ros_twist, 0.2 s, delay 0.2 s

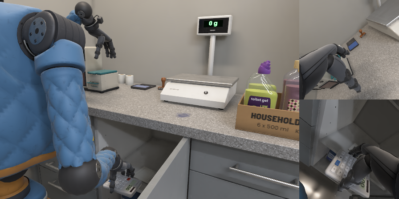R 351 -192 584, 2 5 -100, 100 9 3, 96, tips 17 -12 122, 28 100 124, 6 100 124, -17 100 121. L 511 -2 1124, 0 0 -100, -100 0 0, 96, tips 17 13 122, 29 -106 123, 6 -107 125, -18 -107 121. Camera -283 -700 1173, 84 47 -25, 49 -87 1

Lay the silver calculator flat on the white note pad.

right_twist: {linear: {x: 0.228, y: -0.053, z: -0.023}, angular: {x: 0.00, y: 0.01, z: -0.35}}
right_gripper: {position: 0.081}
right_thumb: {thumb_x: 0.000, thumb_y: 0.000, thumb_z: 0.000}
right_index: {index_x: 0.000, index_y: 0.000, index_z: 0.000}
right_middle: {middle_x: 0.000, middle_y: 0.000, middle_z: 0.000}
right_ring: {ring_x: 0.000, ring_y: 0.000, ring_z: 0.000}
left_twist: {linear: {x: 0.000, y: 0.000, z: 0.000}, angular: {x: 0.00, y: 0.00, z: 0.00}}
left_gripper: {position: 0.096}
left_thumb: {thumb_x: 0.000, thumb_y: 0.000, thumb_z: 0.000}
left_index: {index_x: 0.000, index_y: 0.000, index_z: 0.000}
left_middle: {middle_x: 0.000, middle_y: 0.000, middle_z: 0.000}
left_ring: {ring_x: 0.000, ring_y: 0.000, ring_z: 0.000}
